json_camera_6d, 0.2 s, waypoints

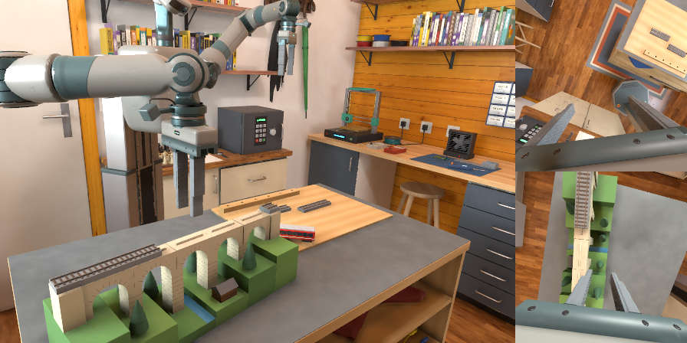R -138 69 723, -4 96 28, -67 -24 70, 43. L 122 -431 1553, -4 96 29, -35 26 -90, 128. Base. Camera 470, 4 -96 -29
{"right": {"position": [-0.138, 0.069, 0.723], "rotation": [-0.740, 0.160, -0.653, -0.671, -0.236, 0.703], "gripper": 0.043}, "left": {"position": [0.122, -0.431, 1.553], "rotation": [0.936, 0.137, -0.324, -0.349, 0.259, -0.901], "gripper": 0.128}, "base": [0.000, 0.000, 0.000]}

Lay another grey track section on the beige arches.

{"right": {"position": [-0.108, 0.056, 0.785], "rotation": [-0.715, 0.182, -0.675, -0.699, -0.228, 0.678], "gripper": 0.043}, "left": {"position": [0.122, -0.431, 1.553], "rotation": [0.936, 0.137, -0.323, -0.349, 0.260, -0.901], "gripper": 0.128}, "base": [0.000, 0.000, 0.000]}
